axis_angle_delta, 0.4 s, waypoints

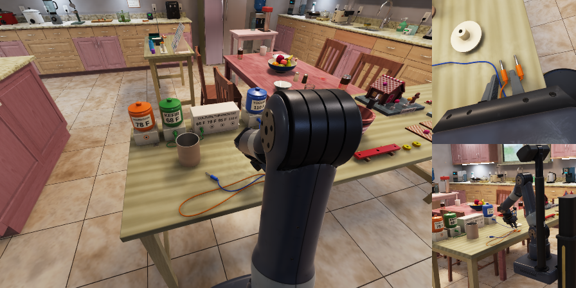R 450 -204 46, 7 -59 -81, -99 -12 -1, 27. Base. Head -14 40. Camera 23 132 588, 74 -19 -64, -24 -97 0

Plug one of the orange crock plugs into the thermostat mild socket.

position: 0.1 -0.6 -2.6; rotation: 0.87 0.11 0.49 2.2
base: 0.0 0.0 0.0
head: -0.1 0.0
